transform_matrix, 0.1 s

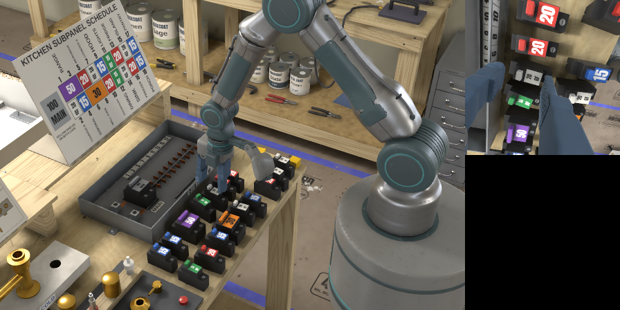R 513 -4 942, 0 0 -100, -100 7 0, 54. Base. Camera -150 1102 2065, 39 -68 -62, -87 -49 0
matrix: -0.066 -0.998 0.003 0.513 -0.998 0.066 0.000 -0.004 0.000 -0.003 -1.000 0.942; gripper: 0.054
base: 0.000 0.000 0.000

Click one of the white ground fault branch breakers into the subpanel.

matrix: -0.071 -0.997 0.002 0.513 -0.997 0.071 0.000 -0.004 0.000 -0.002 -1.000 0.921
